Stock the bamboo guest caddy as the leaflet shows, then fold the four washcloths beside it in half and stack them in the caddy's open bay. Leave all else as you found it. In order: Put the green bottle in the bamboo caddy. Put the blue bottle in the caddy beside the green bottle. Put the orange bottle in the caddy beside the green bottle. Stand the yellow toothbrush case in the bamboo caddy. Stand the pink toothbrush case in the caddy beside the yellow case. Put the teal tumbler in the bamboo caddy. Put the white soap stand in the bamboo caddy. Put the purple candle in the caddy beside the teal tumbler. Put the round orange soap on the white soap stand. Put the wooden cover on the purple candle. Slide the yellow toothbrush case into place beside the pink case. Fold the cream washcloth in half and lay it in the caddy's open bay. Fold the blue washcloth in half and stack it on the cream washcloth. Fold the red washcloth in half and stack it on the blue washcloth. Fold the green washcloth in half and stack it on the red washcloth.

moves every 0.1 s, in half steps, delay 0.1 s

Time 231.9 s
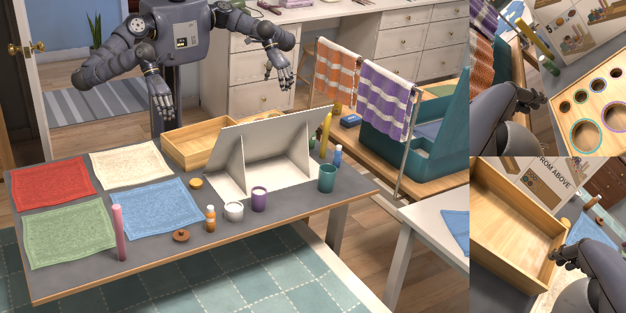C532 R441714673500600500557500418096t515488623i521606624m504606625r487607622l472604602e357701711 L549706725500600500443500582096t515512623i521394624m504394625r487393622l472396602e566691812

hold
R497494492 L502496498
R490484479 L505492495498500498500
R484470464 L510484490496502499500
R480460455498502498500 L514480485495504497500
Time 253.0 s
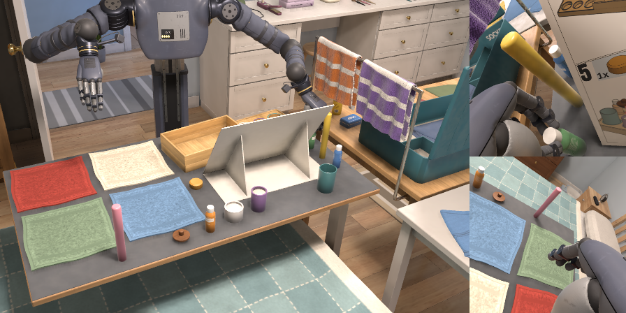C532 R397676616500600500523500403096t515488623i521606624m504606625r487607622l472604602e329660680 L583727671500600500419500558013t515468624i523441625m506440625r490460563l479461556e568685766

Lr500500497l500500498
Li498510496l500500498
hold
Lr500499497l500499498
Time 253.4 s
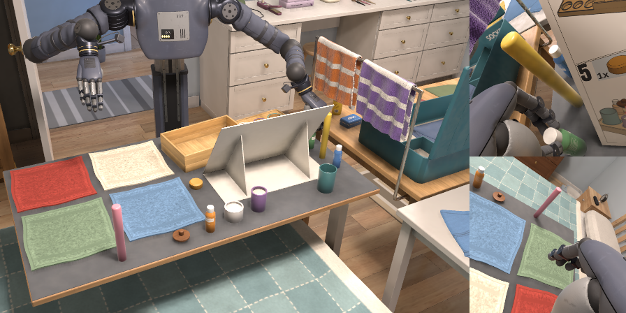C532 R397676616500600500523500403096t515488623i521606624m504606625r487607622l472604602e329660680 L583727671500600500419500558013t515468624i524441625m507440625r490460560l479461554e568685766

hold
hold
L500490500r500499499l500499499
L500480502
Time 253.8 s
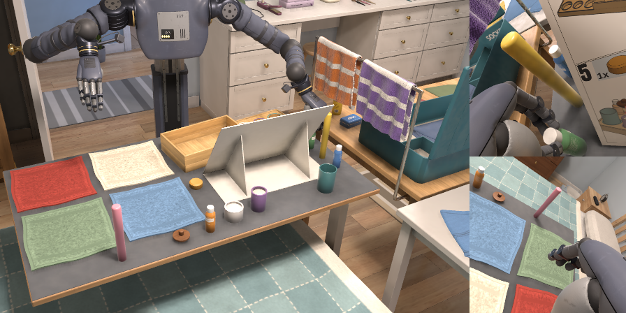C532 R397676616500600500523500403096t515488623i521606624m504606625r487607622l472604602e329660680 L583727671500600500419500558013t515468624i523441625m507440625r490459557l479460552e568685766

L500470502
L498462502r499499499l500499499
L498456502
L496456503
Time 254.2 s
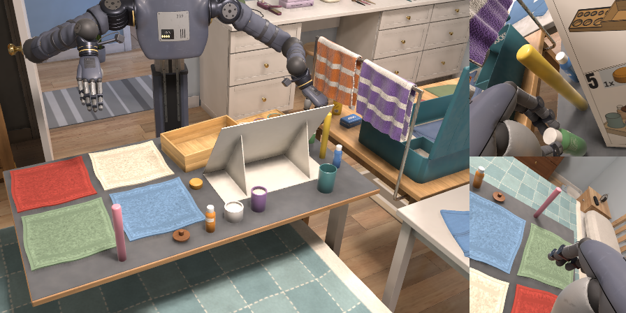C532 R397676616500600500523500403096t515488623i521606624m504606625r487607622l472604602e329660680 L583720671500600500419501558013t515468624i523441625m507440625r490458557l478458551e569683766

L493462507
L488468512
L474478523500504500500
L463488535500508500500
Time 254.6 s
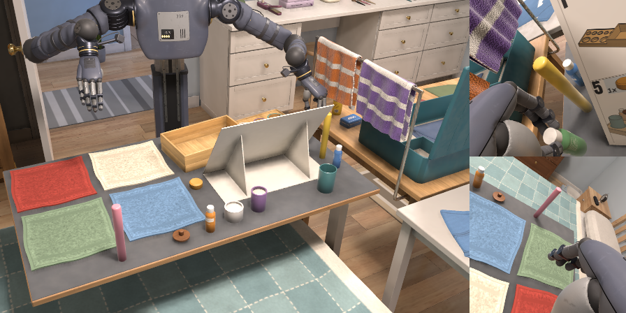C532 R397676615500600500523500403096t515488623i521606624m504606625r487607622l472604602e329660680 L581712673500600499419501558013t515468624i523441625m507440625r490458556l478458551e571680766

L458494540500510500500e505478542
L455498542502510502500e505476542
L453500543502510502500e499486541
L453502543500510500500
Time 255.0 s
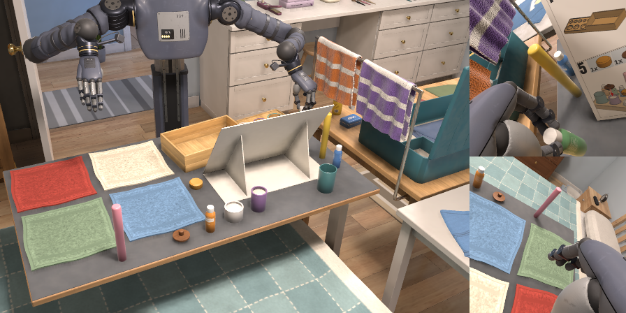C532 R397676616500600500523500403096t515488623i521606624m504606625r487607622l472604602e329660680 L571711682500600500423500564013t515468624i523441625m507440625r490458556l478458551e572675775

L455502542500508500500
L455500542500508500500
L458504540502508500500
L465510534502508502500
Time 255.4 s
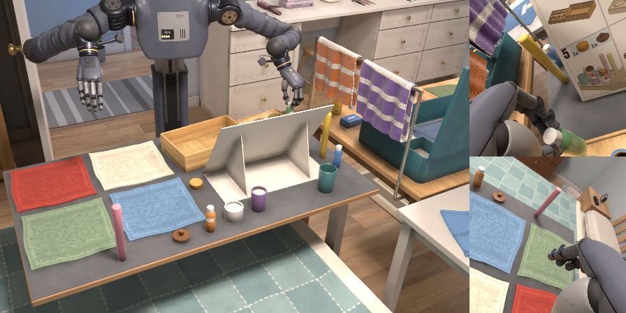C532 R397676616500600500523500403096t515488623i521606624m504606625r487607622l472604602e329660680 L561711691501600499428501569013t515468624i523441625m507440625r490458556l478458551e569676784

L479514522
L490518512
L495516505
L496512503
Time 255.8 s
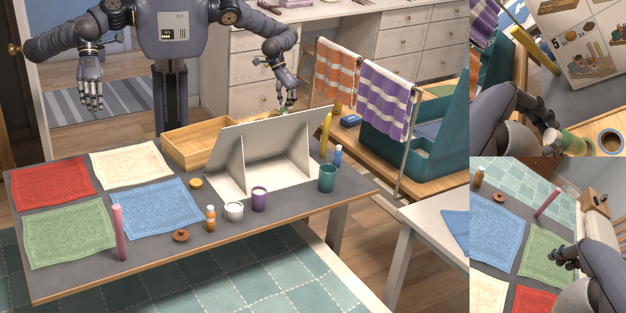C532 R397676616500600500523500403096t515488623i521606624m504606625r487607622l472604602e329660680 L557715696500600500430500571013t515468624i523441625m507440625r490458556l478458551e565679789

L498506502
hold
hold
hold
L500502500500500498500
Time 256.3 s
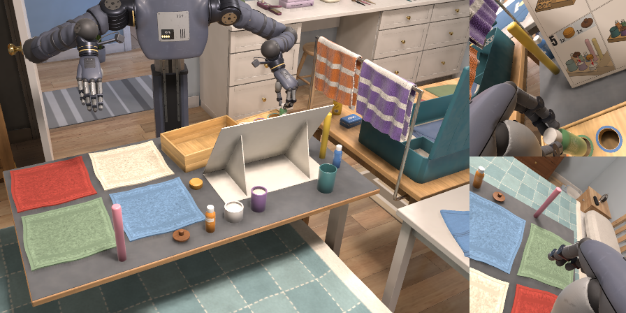C532 R397676616500600500523500403096t515488623i521606624m504606625r487607622l472604602e329660680 L557716696500600500430500571013t515468624i523441625m507440625r490458556l478458551e565679790

L500504500
L500508500499500496500
L498510500
L498510500498500498500
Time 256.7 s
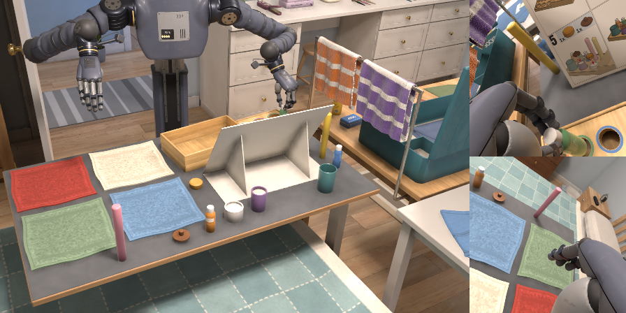C532 R397676616500600500523500403096t515488623i521606624m504606625r487607622l472604602e329660680 L557717696502600500430502571013t515468624i523441625m507440625r490458556l478458551e565679790

L500512500500500498500
L500514500
L500512500
L500512500e500498502
